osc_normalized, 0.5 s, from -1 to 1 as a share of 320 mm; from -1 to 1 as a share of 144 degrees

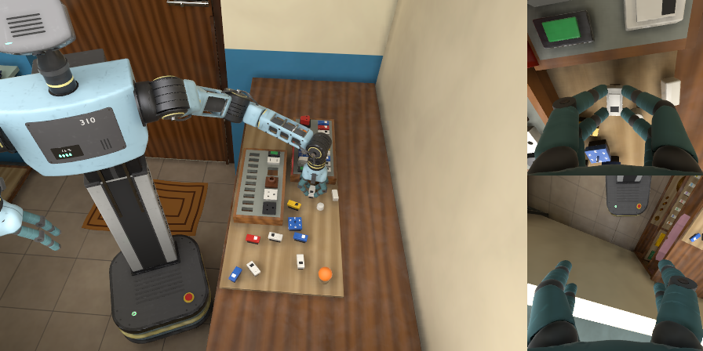R 380 -129 427, 0 0 -100, 0 100 0, 112, tips 19 -66 131, 19 66 131, -19 66 131, -19 -66 131. L 156 655 50, 0 0 -100, 52 86 0, 15, tips 18 15 130, 19 -16 131, -19 -16 130, -19 15 130. Base. Camera 926 226 1132, -62 20 -76, 30 95 0

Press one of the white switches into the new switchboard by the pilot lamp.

[0.000, 0.000, 0.000, 0.000, 0.000, 0.000, -1.00, 0.000, 0.000, 0.000, 0.000, 0.000, 0.000, 0.000, 0.000, 0.000, 0.000, 0.000, 0.000, -0.139, -0.088, 0.300, -0.011, 0.003, -0.109, 0.99, 0.000, 0.000, 0.000, 0.000, 0.000, 0.000, 0.000, 0.000, 0.000, 0.000, 0.000, 0.000, 0.000, 0.000, 0.000]
